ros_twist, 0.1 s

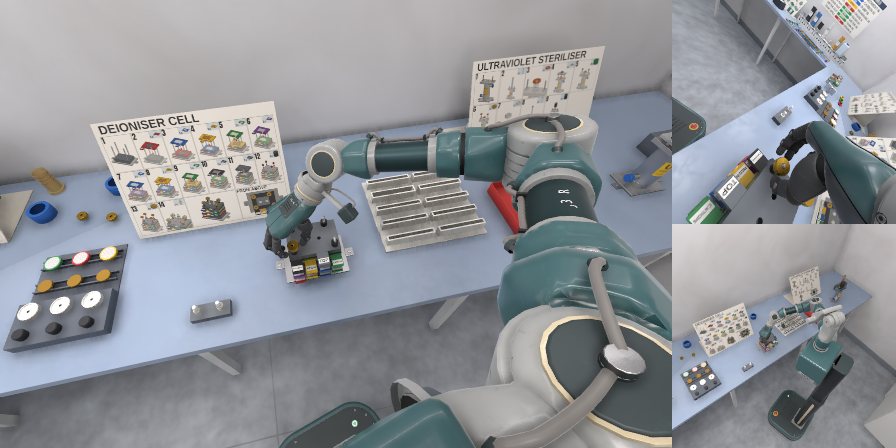R 468 -107 133, 1 -1 -100, -2 100 -1, 31, tips 14 24 124, 24 69 125, 6 70 125, -9 39 60, -21 40 55. Base. Head -27 55. Camera 118 -37 713, 51 -26 -82, -45 -89 0

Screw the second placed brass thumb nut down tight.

twist: {linear: {x: -0.002, y: -0.003, z: -0.001}, angular: {x: -0.08, y: 0.08, z: 1.82}}
gripper: {position: 0.031}
thumb: {thumb_x: 0.000, thumb_y: 0.000, thumb_z: 0.000}
index: {index_x: 0.000, index_y: 0.000, index_z: 0.000}
middle: {middle_x: 0.000, middle_y: 0.000, middle_z: 0.000}
ring: {ring_x: 0.000, ring_y: 0.000, ring_z: 0.000}
little: {little_x: 0.000, little_y: 0.000, little_z: 0.000}
cmd_vel: {linear: {x: 0.000, y: 0.000}, angular: {z: 0.00}}
head: {pan: 0.00, tilt: 0.00}
